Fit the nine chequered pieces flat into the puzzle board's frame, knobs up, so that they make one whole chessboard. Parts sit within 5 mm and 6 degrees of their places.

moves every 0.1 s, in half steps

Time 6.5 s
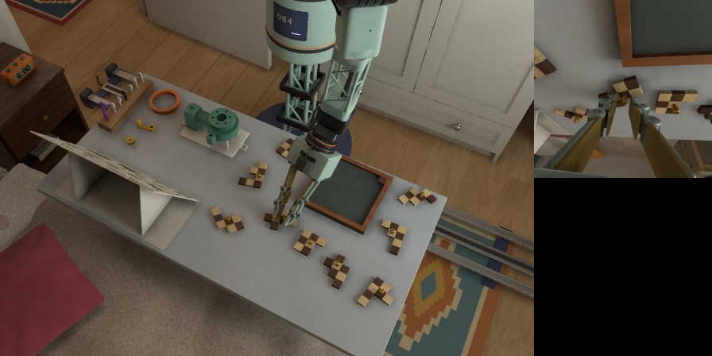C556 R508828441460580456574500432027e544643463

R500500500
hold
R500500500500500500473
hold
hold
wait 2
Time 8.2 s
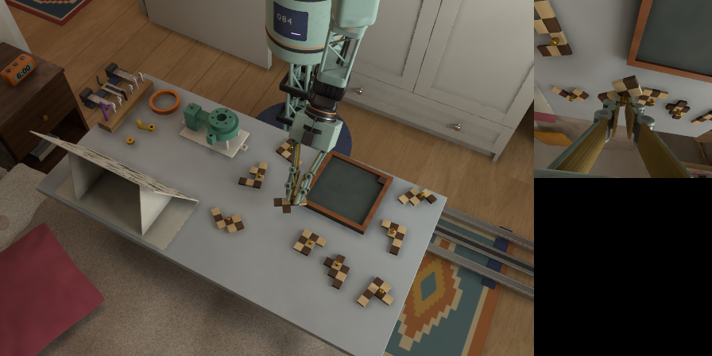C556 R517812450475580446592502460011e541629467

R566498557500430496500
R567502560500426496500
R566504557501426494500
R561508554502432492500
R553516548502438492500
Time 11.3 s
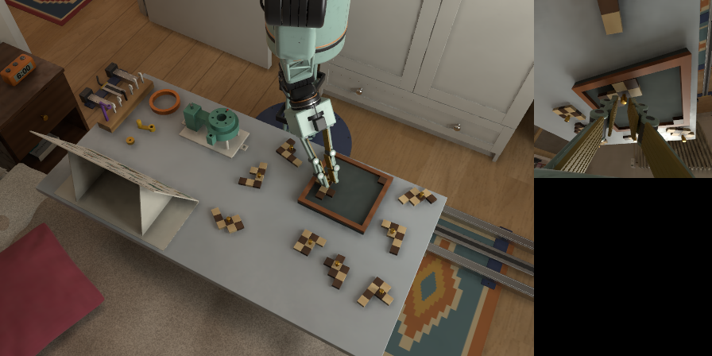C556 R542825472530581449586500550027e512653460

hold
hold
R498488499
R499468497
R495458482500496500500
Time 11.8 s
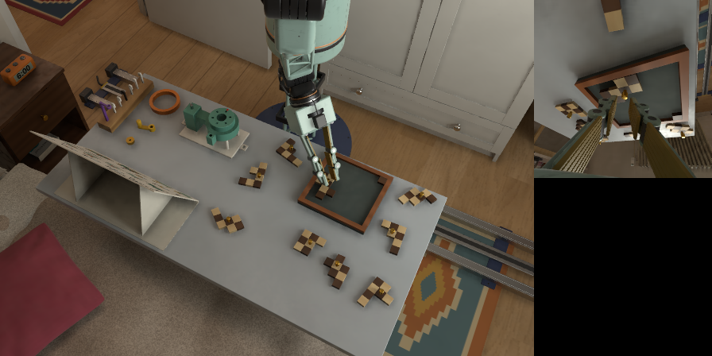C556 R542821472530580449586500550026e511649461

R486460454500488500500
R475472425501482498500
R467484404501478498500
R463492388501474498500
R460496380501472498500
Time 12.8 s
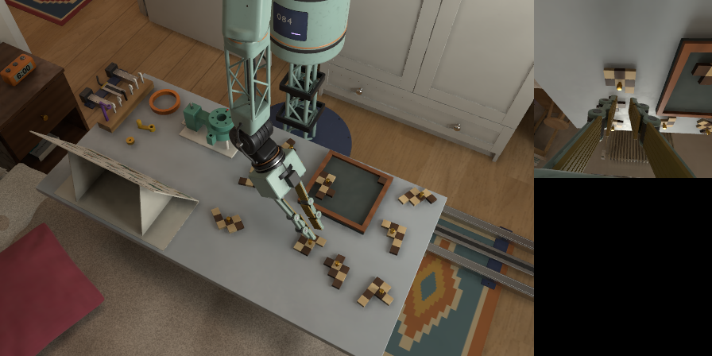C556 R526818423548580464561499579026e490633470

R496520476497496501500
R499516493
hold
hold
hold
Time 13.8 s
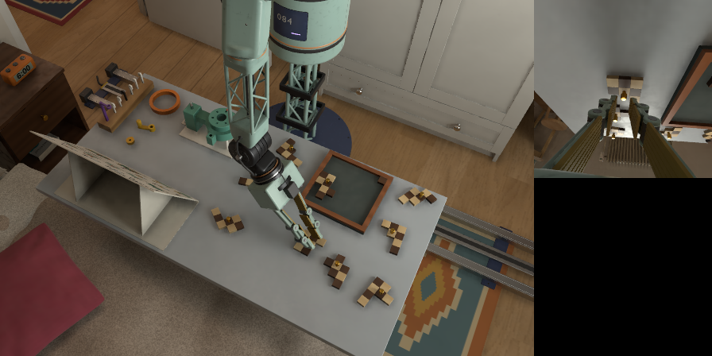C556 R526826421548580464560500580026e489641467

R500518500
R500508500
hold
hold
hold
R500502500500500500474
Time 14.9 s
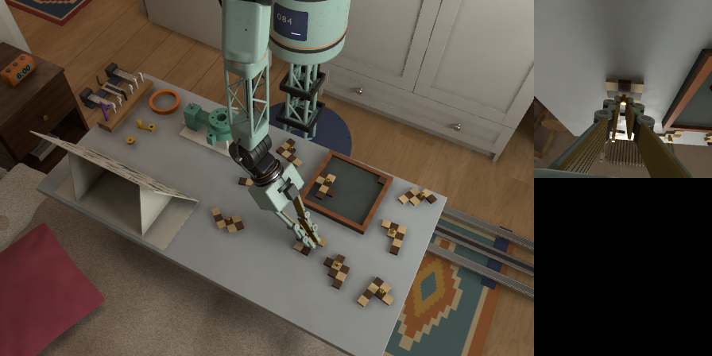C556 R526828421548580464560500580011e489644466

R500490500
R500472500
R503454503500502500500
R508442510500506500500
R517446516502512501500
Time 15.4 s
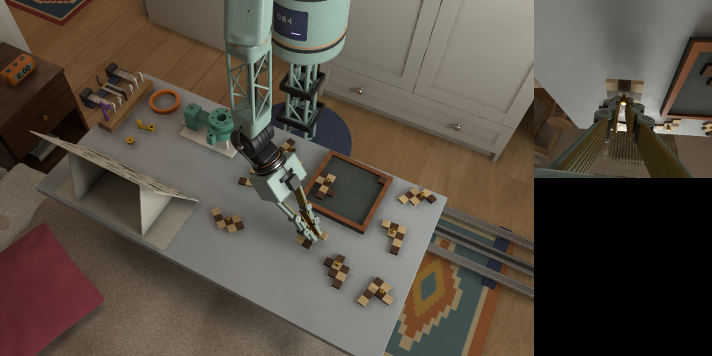C556 R527818423546580461563501577011e491635469

R520458523502518501500
R525474527501522498500
R527482532499526497500
R532490537500530500500
R536494541500534500500
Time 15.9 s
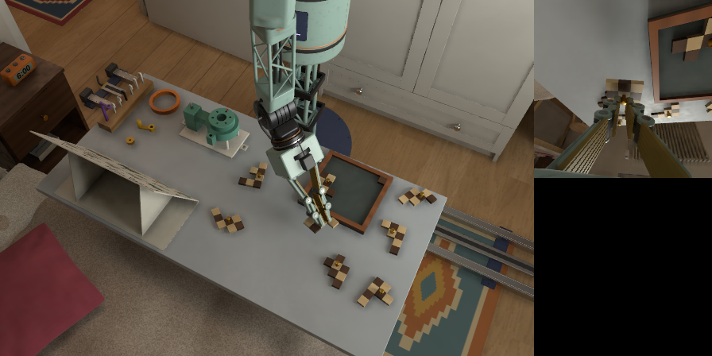C556 R535812431536580452580500560011e502626470

R543496546500540500500
R548500553499544502500
R549502556501546503500
R546502554501546503500
R544502553500544504500
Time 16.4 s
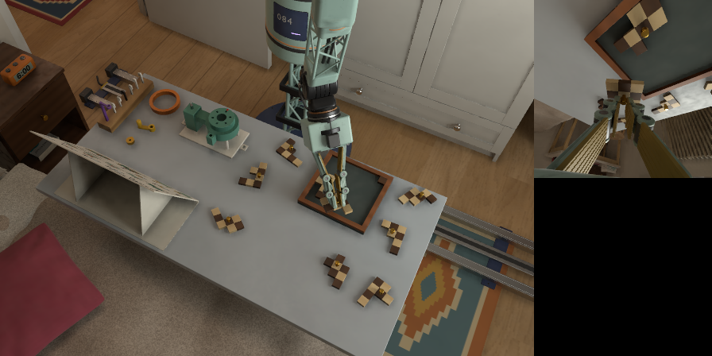C556 R545811444518580442596498527011e531629467

R543502550500542504500
R543502546500542504500
R543502546500542504500
R544500547498542504500
R542500548500542504500
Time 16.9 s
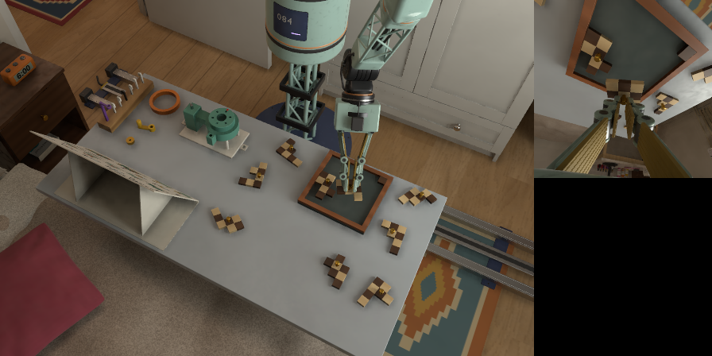C556 R557811459493580440599498487011e571632472

R544502549500542504500
R545504550500544504500
R547508550500546504500
R544514547503542503500
R541520541503536503500
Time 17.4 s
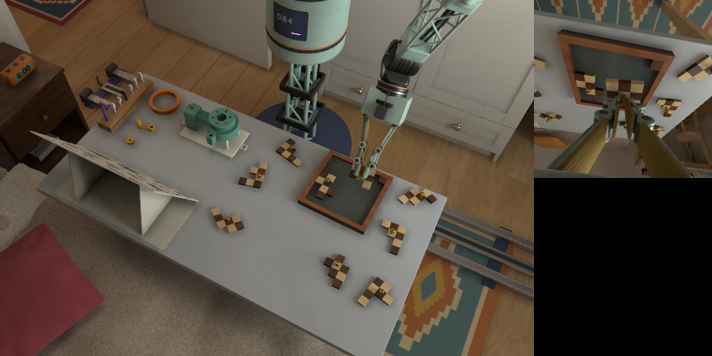C556 R568813472471579447587500451011e607632488

R532532530502528501500
R524540520502518501500
R512536508503508499500
R503524503
R500512500
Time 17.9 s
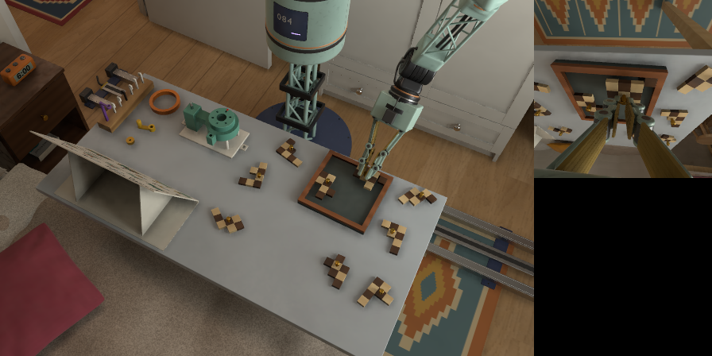C556 R572821476464580451581501441011e620639493

hold
hold
hold
R502502501
R502506501500502500500
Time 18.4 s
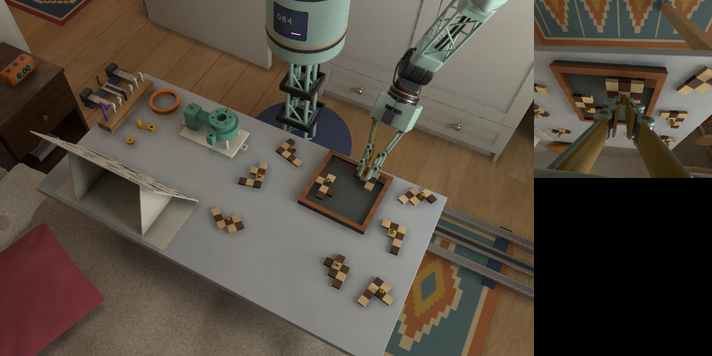C556 R572822476465580452581500441011e619640493

R500508500
R500510500
R502510501
R504510500
R503510499
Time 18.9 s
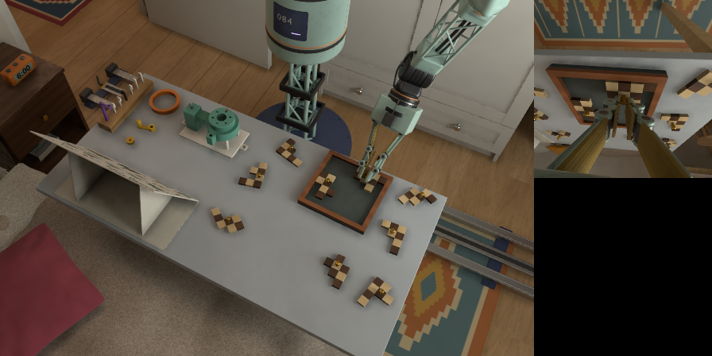C556 R572825475464580452581501441011e620642492

R500508500
hold
hold
R500500500500500500516
hold
hold
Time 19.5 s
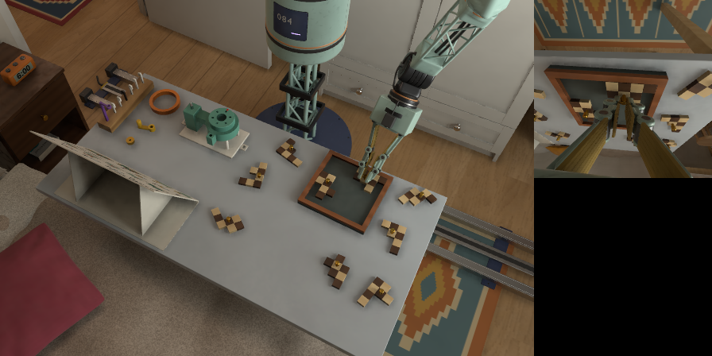C556 R572825476464580452581500441013e620643492

hold
hold
hold
R500496500
R500482500
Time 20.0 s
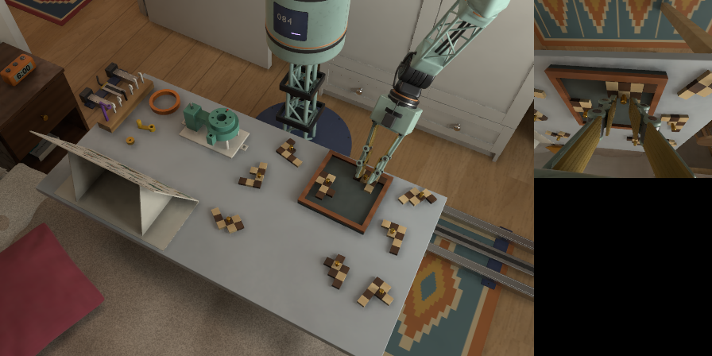C556 R572825476464580452581500441027e620643492

R494464499
R475458493500504500500
R450462484500508500500
R426476475500512500500
R409486469500514500500
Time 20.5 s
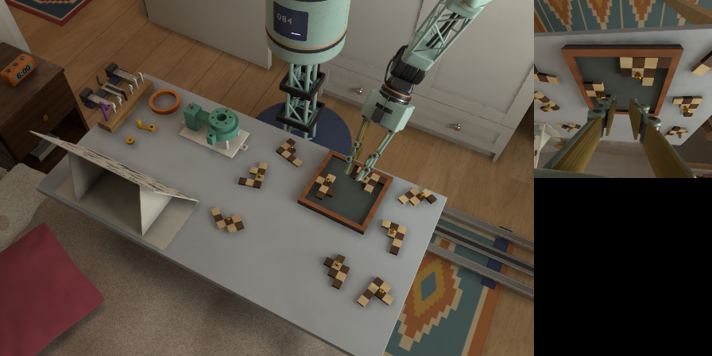C556 R560816472462580454577500436027e609633489

R395496465500516500500
R389500464499518502500
R387500463499518502500
R390498462499518502500
R387498463499518502500
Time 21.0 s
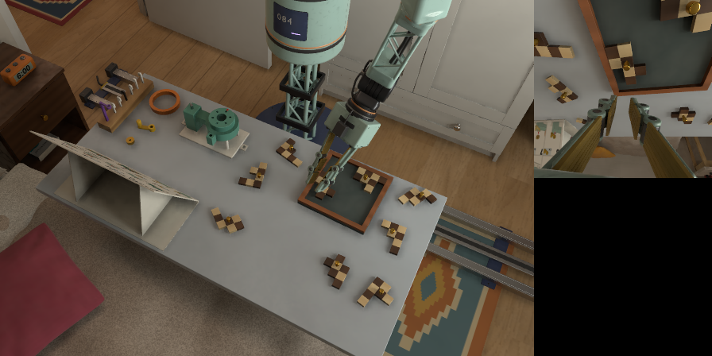C556 R530815461455581462565500424027e578631474

R387500463499518502500
R388500462497516501500
R388500462497518501500
R387498463499518502500
R387498463499518502500
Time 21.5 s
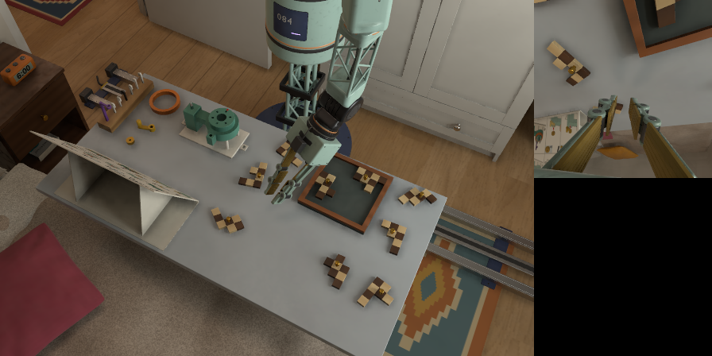C556 R499815451449581470552501415027e546630467

R389500464499516502500
R390500462497516501500
R400502467497516501500
R414506472499514502500
R433514478499510502500
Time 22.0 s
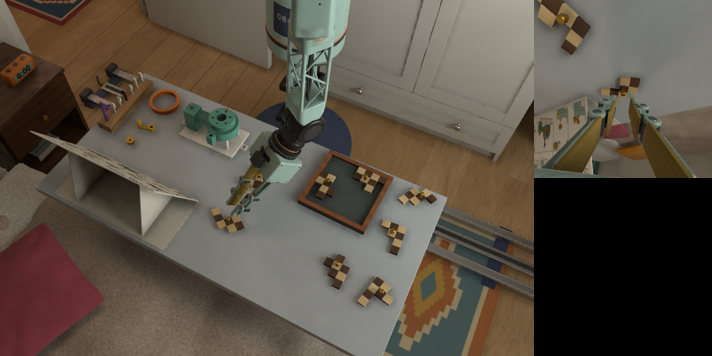C556 R472816442446581478539501408027e520630466

R450520484497506501500
R474520490497504501500
R491516496
R501510498
hold
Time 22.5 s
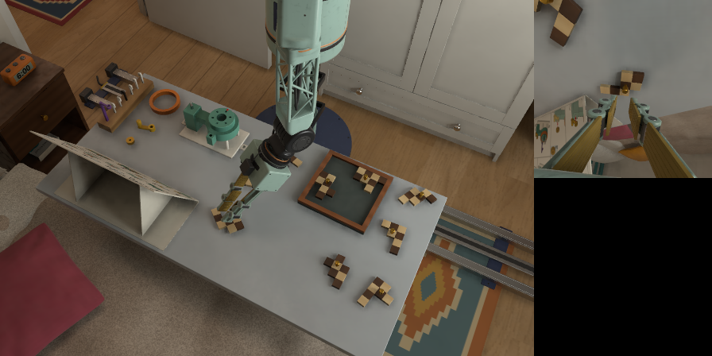C556 R467821440445581479536500407027e514634465

hold
R500508500
R500518500
R501526498
R501528498
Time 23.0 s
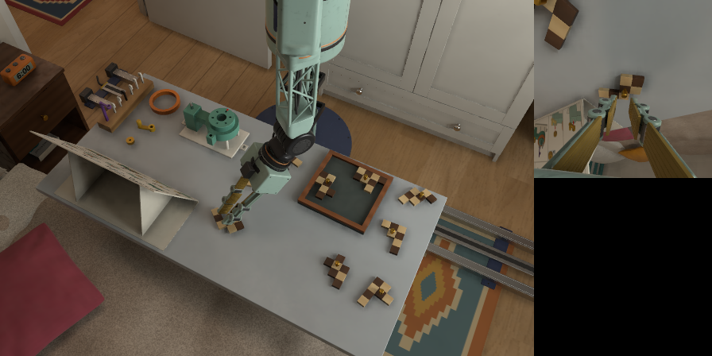C556 R467825440445580478536500407027e514638464

R502526501
R502520501
R500508500
hold
hold
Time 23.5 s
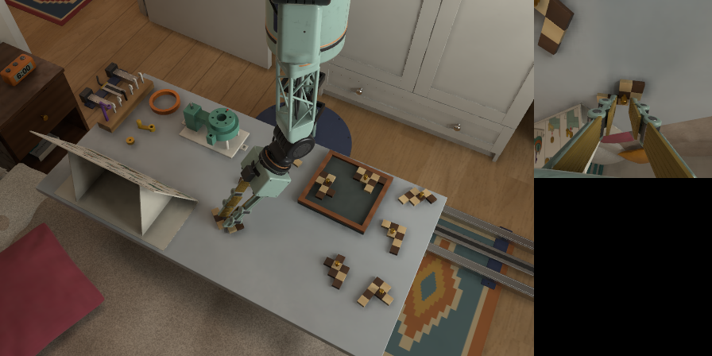C556 R467828440445580478536500407027e514642463

hold
R500500500500500500473
hold
hold
hold
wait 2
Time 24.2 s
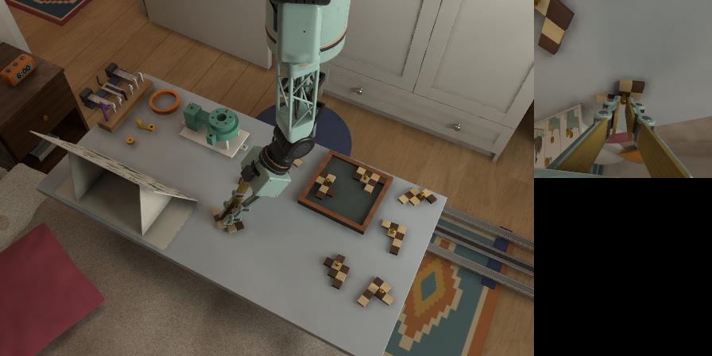C556 R467828440445580478537500407012e514642463

R500498500
R500480500
R502460501500498500500
R509444504500494500500
R517442510500486500500
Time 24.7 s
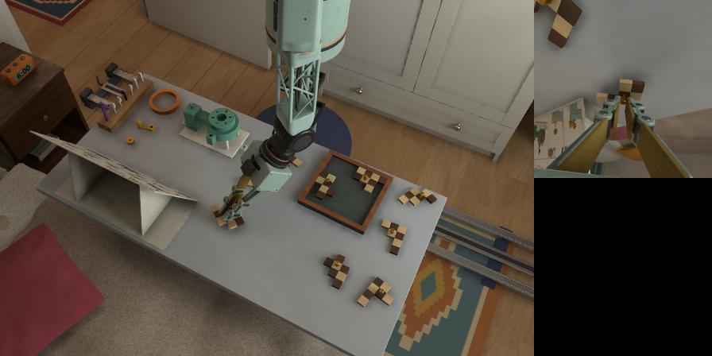C556 R468821441445580477539499408011e514635465

R532450517502476501500
R544464525502466501500
R556478528500458500500
R564488534500450500500
R575496539500440500500
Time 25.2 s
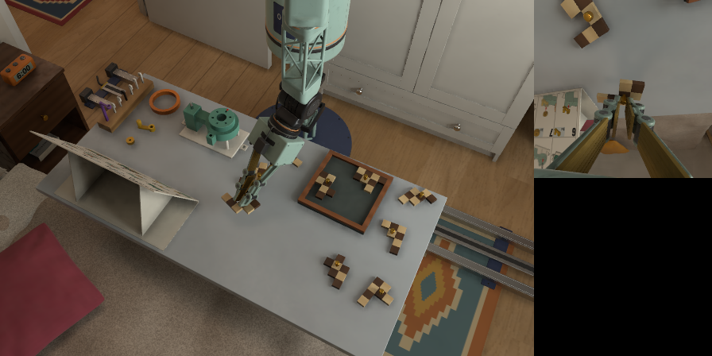C556 R480811448455580460567501426011e517626468

R586502544499432497500
R592504544499428497500
R593504547500426496500
R593502547499426493500
R593502547500424491500
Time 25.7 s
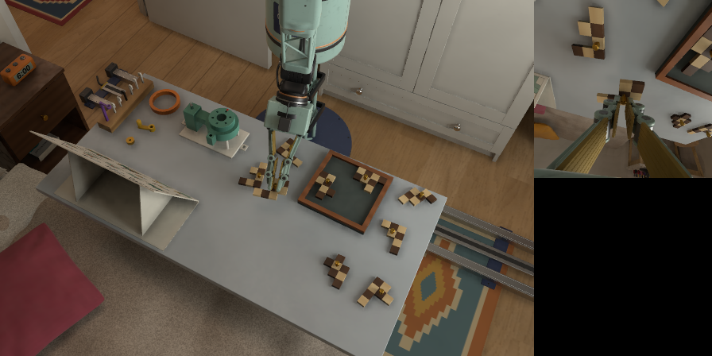C556 R504811460485580442598503480011e513633466

R593502547499424493500
R593504547499424493500
R592504544502424492500
R589502545502424492500
R587504546503426493500
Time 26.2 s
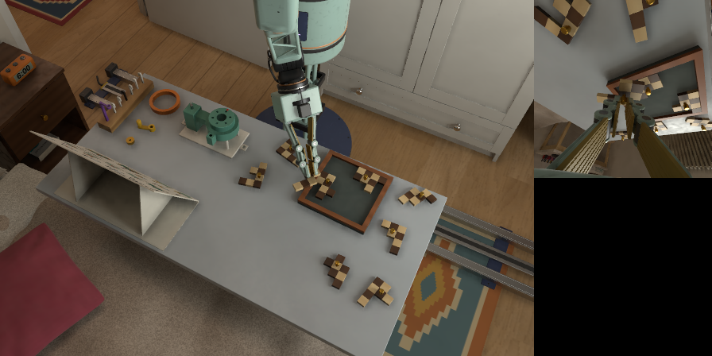C556 R529811473524581446589504545011e500638466

R582506542503432493500
R571514537503438493500
R558522531503448495500
R539534520503464495500
R525542512503476497500
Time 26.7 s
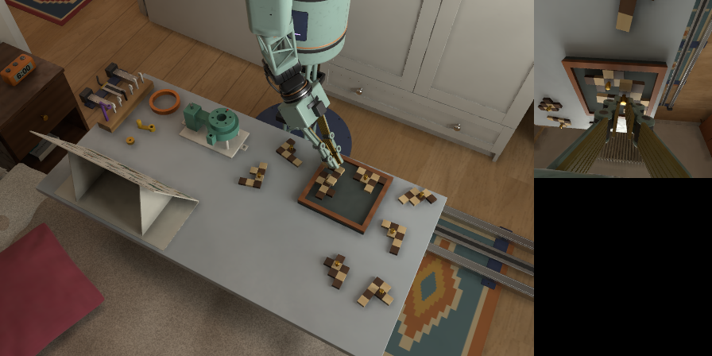C556 R547816482548580465558501582011e497639466

R510536507
R502524501
R499512502500500500500
hold
hold
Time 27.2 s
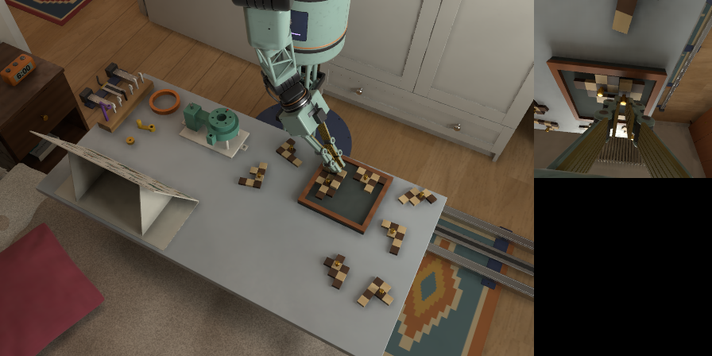C556 R549822483551580468553500585011e497645464

hold
hold
R498504499
R498508499
R500510500
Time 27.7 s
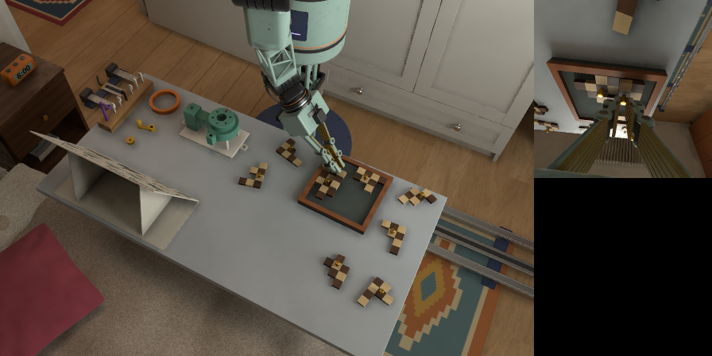C556 R548822482550580468553500585011e497646464

R500510500
R497510501
R497510501
R500508500
hold
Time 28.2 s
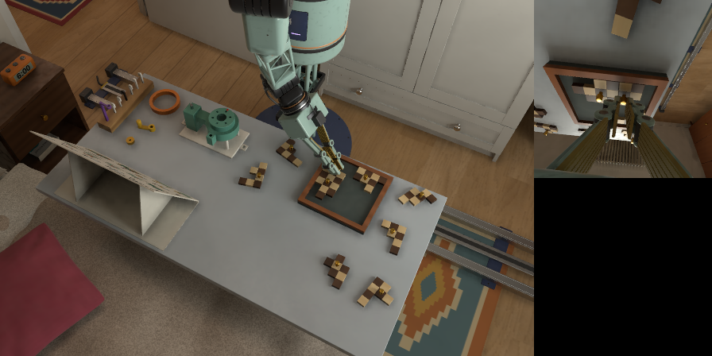C556 R548825483551580468553500585011e496649463

R500500500
hold
hold
R500500500500498500516
hold
R500500500500500500500
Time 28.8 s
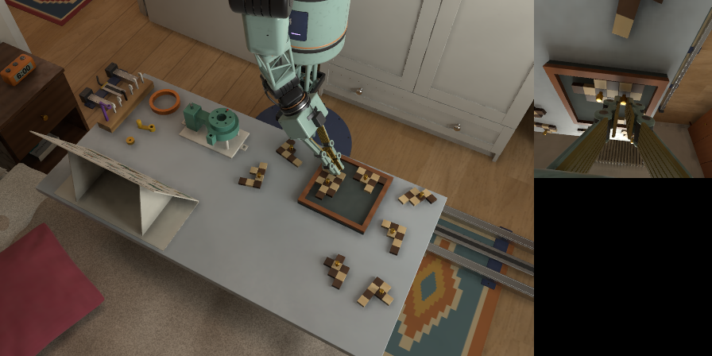C556 R548825483551580469553500585011e496649463

hold
hold
hold
hold
hold
R500490500
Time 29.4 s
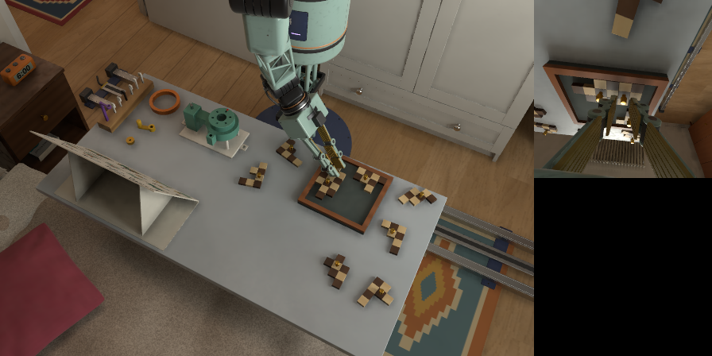C556 R548825483551580468553500585027e496649463

R501470498
R511458485
R526458462500496500500
R544470439500494500500
R557482418499492497500
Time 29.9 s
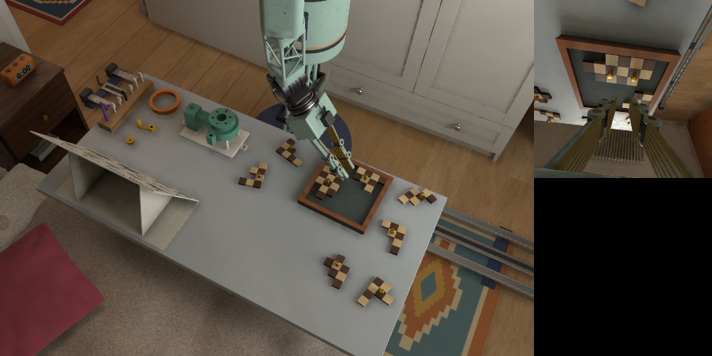C556 R555816473552580470551500586027e505636466

R569492408499490497500
R572498401498490499500
R574498397498492499500
R574498397498492499500
R570500400496492498500
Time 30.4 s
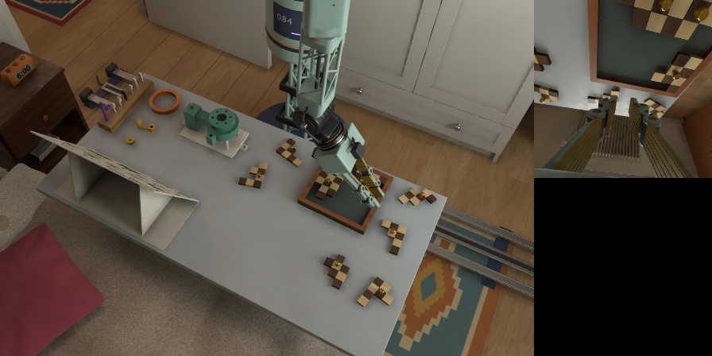C556 R573816449555580475543499590027e526630466

R566502409496494498500
R555508424496494498500
R543516440
R526520462496498498500
R513522482
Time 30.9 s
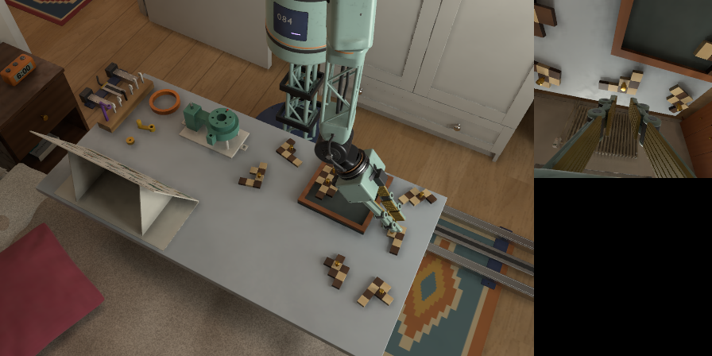C556 R586819430557579478537499593027e537635465

R503516495
hold
hold
hold
R500510500
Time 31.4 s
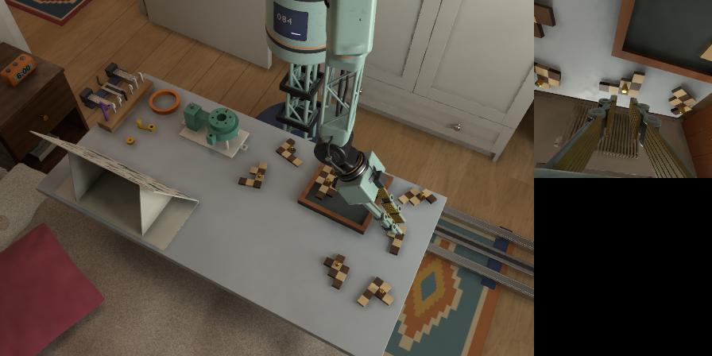C556 R587821430557579477537500593027e537637464

R500520500
R500528500
R500528500
R500524500
R499518502
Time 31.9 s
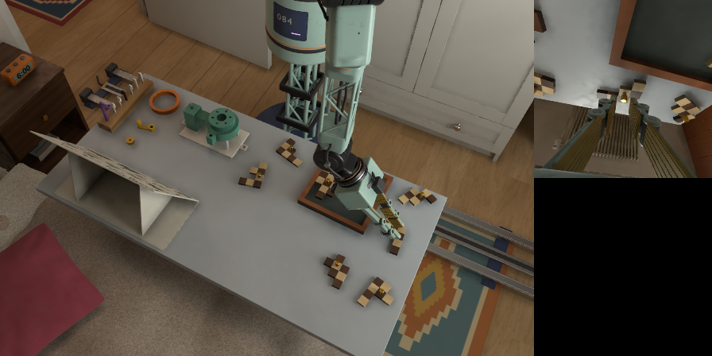C556 R587827429558579477537500593027e537643462

R499510502
hold
R500500500499500502500
R500500500
hold
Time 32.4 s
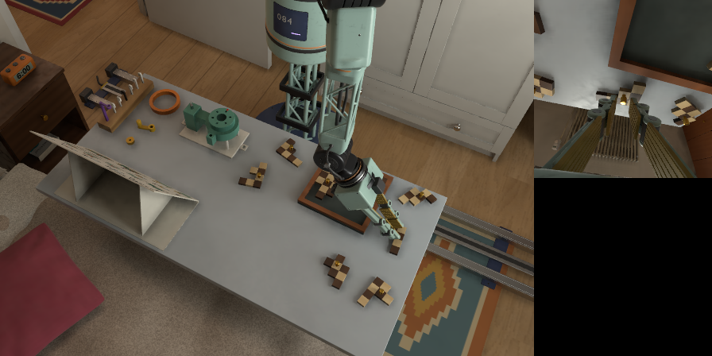C556 R587828430557579477537500593027e538644462

R500500500500500500473
R500500500
hold
hold
hold
hold
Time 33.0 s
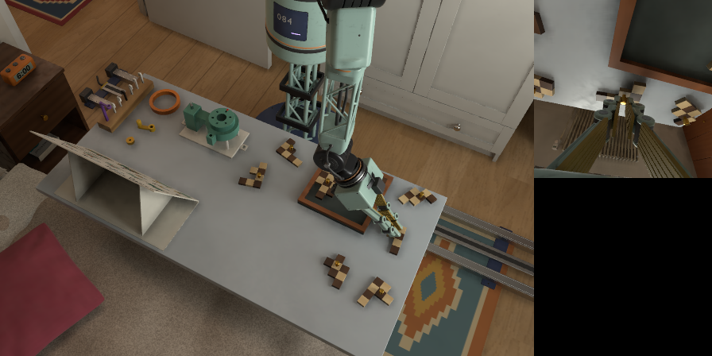C556 R587828430557579477537500593011e538644462

R500496500
R500480500
R500462500500502500500
R497448503500506500500
R493442506500512500500
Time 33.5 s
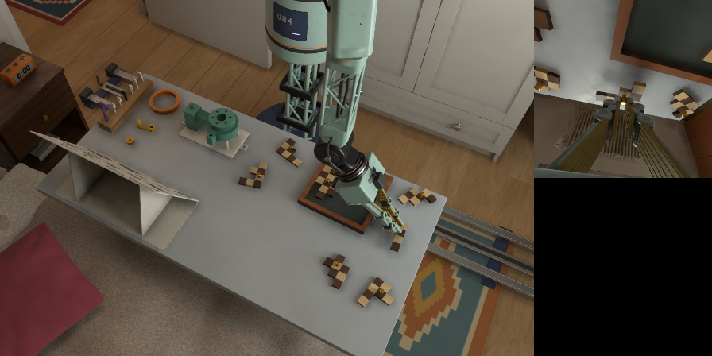C556 R586821430556579475540501592011e538637464

R489452510500520500500
R487466509501528498500
R486480511501534498500
R483486514500536500500
R479492517499542502500
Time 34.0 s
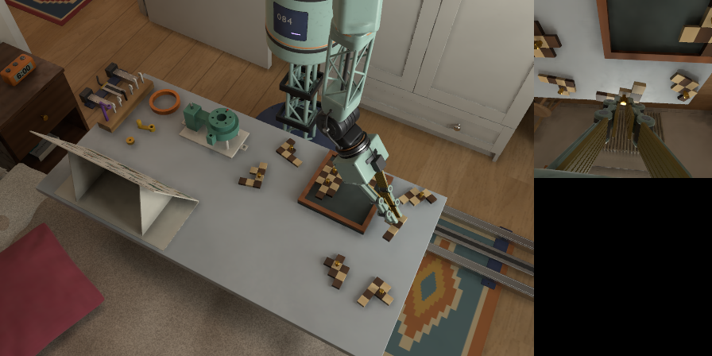C556 R582812433549578461562500578011e541628468

R475496517499550502500
R473500521499556502500
R469502523501562503500
R467502524500566504500
R467502524499568506500
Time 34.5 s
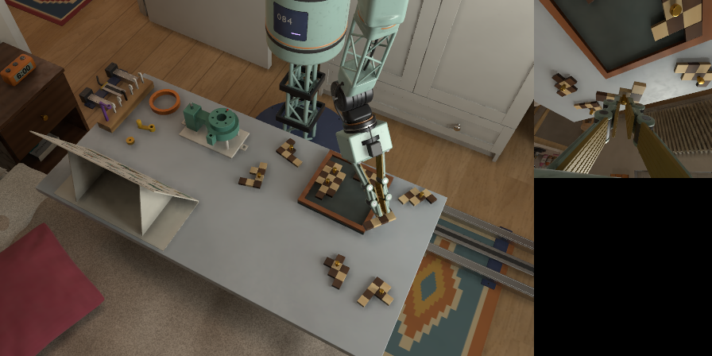C556 R575811438525578443593497538011e557628470

R466502526499570506500
R467504524499572506500
R469506523501568507500
R475508521500562509500
R477514520501554507500
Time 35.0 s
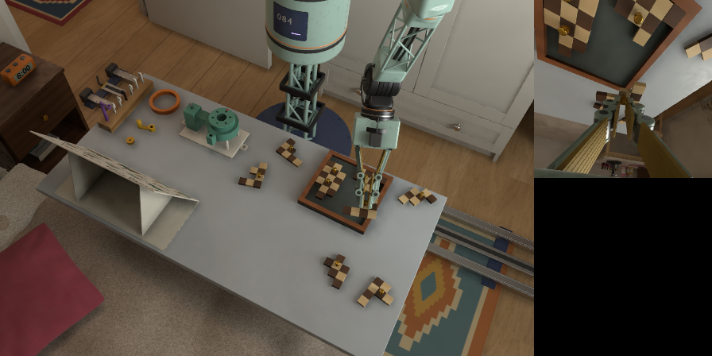C556 R565812444489579440598498480011e582629477

R484520517499546506500
R489532510500534504500
R492542507501522503500
R497536503499512502500
R500524500500504500500
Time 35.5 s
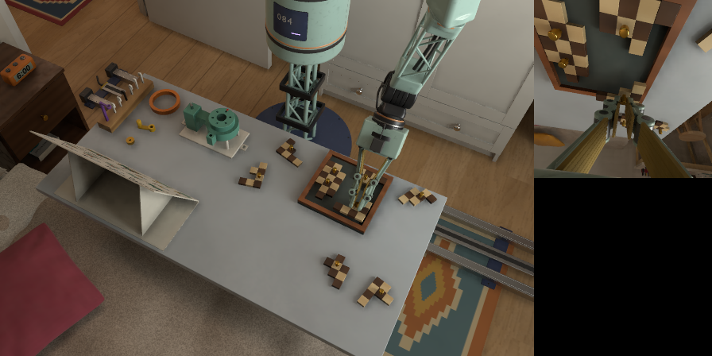C556 R562820447471578445589500454011e594637479

R502510501
hold
hold
hold
R500502500
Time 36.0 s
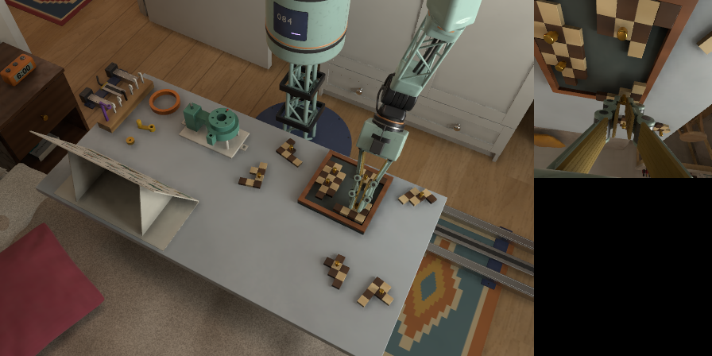C556 R562822447471579446589501454011e594638478

R500504500500498500500
R500508500
R500510500
R501512498
R502512496
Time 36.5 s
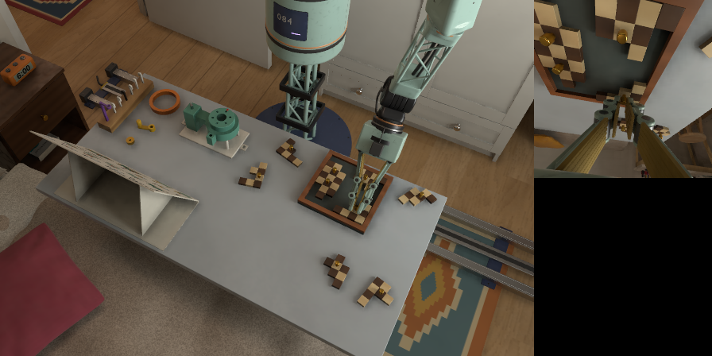C556 R562824447471579445589501454011e594641477

R502508496
R501504498
R500502500
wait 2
R498502499500500500516
hold
